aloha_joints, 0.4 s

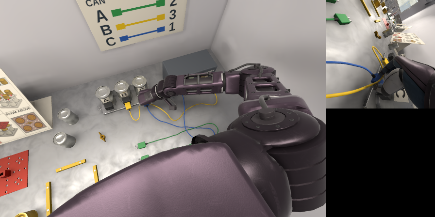R joints 39 50 -78 104 54 -28 -33, 430 -94 56, 35 -1 -94, 15 99 5, 10, tips 12 23 104, 13 54 105, 6 38 53, -8 35 48, -18 35 43. Torso joints 828. Base. Head -26 65. Camera 105 -29 676, 38 -18 -91, -43 -90 0
[0.684, 0.866, -1.355, 1.809, 0.938, -0.490, -0.572, 0.12, 0.012, 0.023, 0.104, 0.013, 0.054, 0.105, 0.006, 0.038, 0.053, -0.008, 0.035, 0.048, -0.018, 0.035, 0.043, 0.828, 0.000, 0.000, 0.000, -0.449, 1.132]

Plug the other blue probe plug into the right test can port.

[0.718, 0.858, -1.382, 1.775, 1.000, -0.473, -0.635, 0.00, 0.018, 0.061, 0.084, 0.021, 0.016, 0.083, 0.006, 0.038, 0.053, -0.008, 0.035, 0.048, -0.018, 0.034, 0.043, 0.827, 0.000, 0.000, 0.000, -0.448, 1.131]
